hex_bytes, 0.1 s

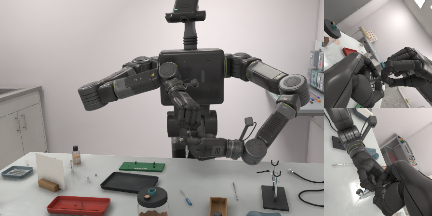R 79 318 932, -7 97 -22, 55 -14 -82, 0, tips 16 39 105, 20 49 107, 6 45 62, -10 43 56, -22 42 51. L 67 326 937, -71 -17 69, 70 1 72, 0, tips 17 -36 106, 19 -56 108, 7 -45 62, -11 -43 55, -23 -42 51. Base. Camera 502, -1 24 97, 100 4 0

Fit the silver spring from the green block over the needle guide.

8007FD805800800800FFF800800800800800800800800800800800800800800800800800800800800800FFF800800800800800800800800800800800800800800800800800800
